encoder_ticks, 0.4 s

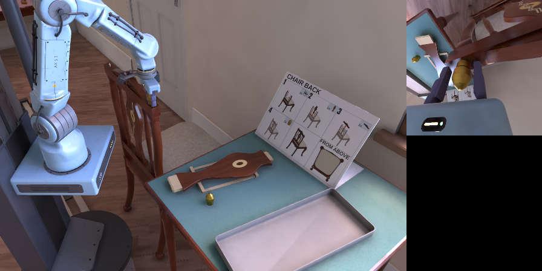R joints 24 13 59 129 -29 53 5, 357 161 981, -1 -1 -100, -44 90 0, 44. Torso joints 473. Base. Camera 568 -906 1645, -1 78 -62, 100 1 0
2317,2194,2719,3519,1714,2655,2108,44,473,0,0,2048

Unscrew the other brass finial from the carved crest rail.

2191,2189,2563,3490,1745,2657,2618,44,473,0,0,2048
